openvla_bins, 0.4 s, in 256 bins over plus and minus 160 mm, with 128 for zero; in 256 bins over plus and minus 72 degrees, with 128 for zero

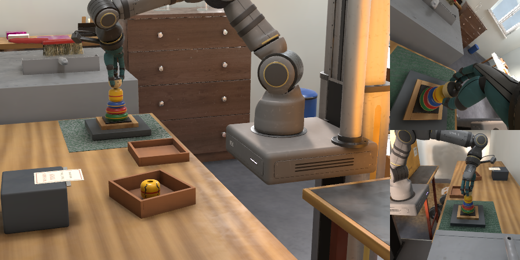R -213 -132 1600, 0 96 27, 19 -26 95, 35, tips 12 15 104, 21 62 105, 5 63 106. Base. Camera 449, 0 -96 -27

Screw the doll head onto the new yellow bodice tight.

128 128 128 127 48 105 135 128 127 128 128 130 128 128 129 128 128 128 128
